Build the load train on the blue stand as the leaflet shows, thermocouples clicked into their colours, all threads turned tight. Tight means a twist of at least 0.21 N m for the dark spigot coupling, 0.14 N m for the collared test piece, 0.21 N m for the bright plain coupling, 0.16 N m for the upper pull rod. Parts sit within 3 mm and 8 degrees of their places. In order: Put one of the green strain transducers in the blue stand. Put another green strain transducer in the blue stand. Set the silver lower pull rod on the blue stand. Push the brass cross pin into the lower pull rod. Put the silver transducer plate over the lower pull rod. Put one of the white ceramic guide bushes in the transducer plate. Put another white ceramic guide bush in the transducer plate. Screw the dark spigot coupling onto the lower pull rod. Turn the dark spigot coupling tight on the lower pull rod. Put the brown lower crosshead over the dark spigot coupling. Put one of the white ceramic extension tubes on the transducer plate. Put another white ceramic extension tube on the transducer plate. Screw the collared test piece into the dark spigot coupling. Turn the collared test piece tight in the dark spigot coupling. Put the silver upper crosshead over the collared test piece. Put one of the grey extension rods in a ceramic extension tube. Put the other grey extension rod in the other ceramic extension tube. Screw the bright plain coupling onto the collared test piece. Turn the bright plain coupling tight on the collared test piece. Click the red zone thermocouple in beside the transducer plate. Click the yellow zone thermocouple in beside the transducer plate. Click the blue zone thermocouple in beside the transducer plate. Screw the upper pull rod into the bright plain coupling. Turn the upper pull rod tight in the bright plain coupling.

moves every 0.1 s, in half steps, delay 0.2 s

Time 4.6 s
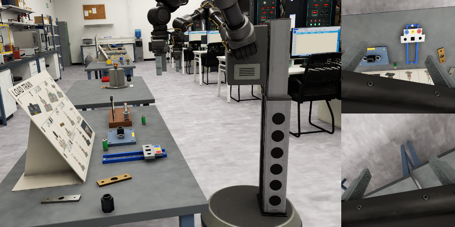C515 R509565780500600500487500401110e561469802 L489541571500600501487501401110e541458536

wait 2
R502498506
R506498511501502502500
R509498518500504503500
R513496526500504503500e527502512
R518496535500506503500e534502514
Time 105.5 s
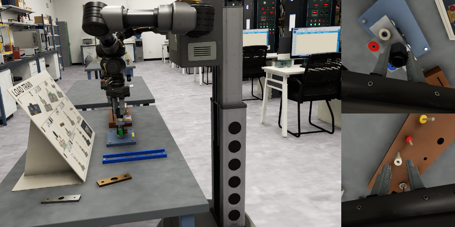C515 R412595692500600500557500582030e431494740 L437590607498600500428499570029e433487556

L503500500497624500500
L504500499497624500500e500496500
L503500497499624498500
L503500497499624498500e499502493
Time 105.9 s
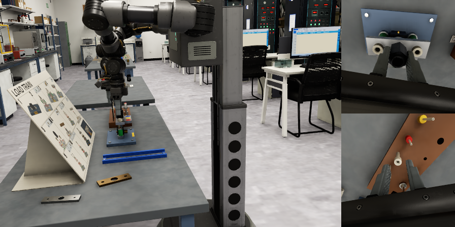C515 R412595692500600500557500582030e431494740 L436590607498600500499500600029e433481560

L503500497497624500500
L503500497497626500500e500502500
L503500497496626498500e499504496
L502500496496624498500
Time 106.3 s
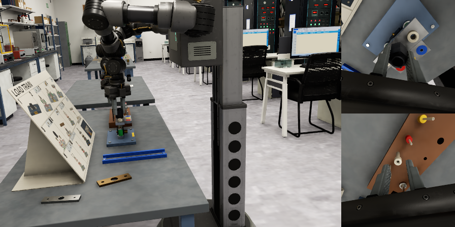C515 R412595692500600500557500582030e431494740 L437590607498600501577501564029e433481560

L502500496497624500500e500504500
L502500496497624500500
L500500497497624500500e500506500
L500500497496626498500e500502500
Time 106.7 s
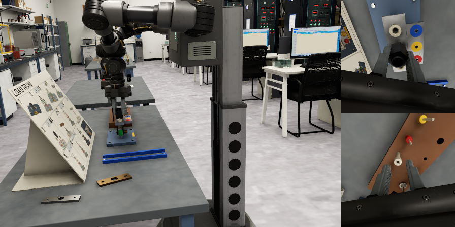C515 R412595692500600500557500582030e431494740 L437591607498600501595502469029e433481559

L500500497496622501500
L500500497497608500500
L500500497497586500500
L500500497497554500500
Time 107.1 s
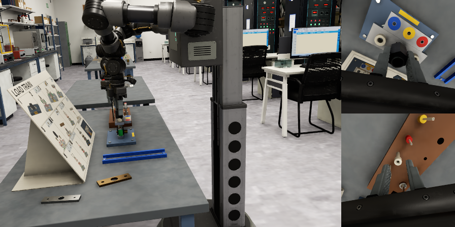C515 R412595692500600500557500582030e431494740 L437591607499600501537502407029e433481560

L500498497498526501500
hold
hold
L499498498498500501512
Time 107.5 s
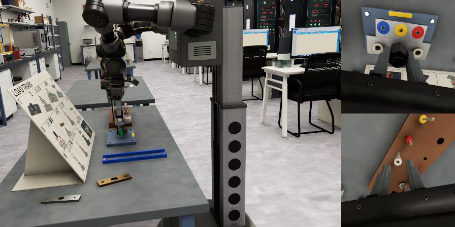C515 R412595692500600500557500582030e431494740 L437591607499600501504501400029e434478561

hold
hold
hold
L501500502500492500500
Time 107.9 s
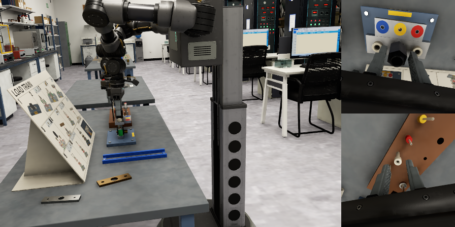C515 R412595692500600500557500582030e431494740 L437591607499600501504501400041e434478561

L501500502502450499500
L502502499502404499500
L500500500502382499500
L500500500503376500500e497522484
